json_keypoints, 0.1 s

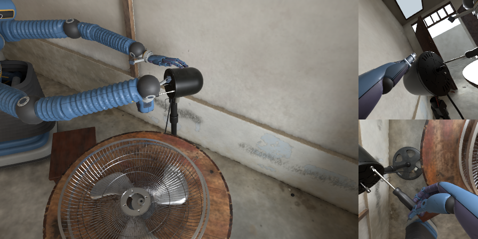R 887 -619 850, -10 91 -41, 3 -41 -91, 20, tips 14 29 144, 25 63 144, 7 64 144, -11 48 135. L 1047 -470 808, 31 -67 -68, -66 36 -66, 20, tips 62 -120 84, 32 -153 119, -15 -157 126, -22 -145 124. Camera 765 -1476 1616, 23 65 -73, 96 -29 5
{"right": {"points": [899.4, -727.2, 899.1, 886.2, -610.3, 868.1, 887.5, -626.7, 831.7], "thumb": [13.8, 28.8, 144.0], "index": [24.8, 63.5, 143.7], "middle": [6.7, 63.9, 144.0], "ring": [-11.0, 48.4, 135.5]}, "left": {"points": [1010.2, -390.1, 889.5, 1034.2, -463.2, 795.4, 1060.4, -477.4, 821.3], "thumb": [61.5, -120.2, 83.7], "index": [31.5, -152.7, 119.5], "middle": [-14.8, -156.6, 125.6], "ring": [-21.9, -145.5, 123.9]}}

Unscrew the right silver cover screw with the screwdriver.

{"right": {"points": [902.8, -726.9, 897.3, 889.9, -613.1, 859.4, 890.7, -623.2, 836.9], "thumb": [17.4, 53.8, 140.9], "index": [21.0, 42.0, 135.1], "middle": [5.3, 50.5, 137.9], "ring": [-10.9, 48.3, 135.5]}, "left": {"points": [1009.7, -397.0, 875.9, 1031.0, -469.2, 781.7, 1048.6, -478.9, 796.4], "thumb": [61.5, -120.8, 83.5], "index": [30.2, -129.1, 135.0], "middle": [-20.3, -138.7, 135.9], "ring": [-15.5, -130.6, 132.7]}}
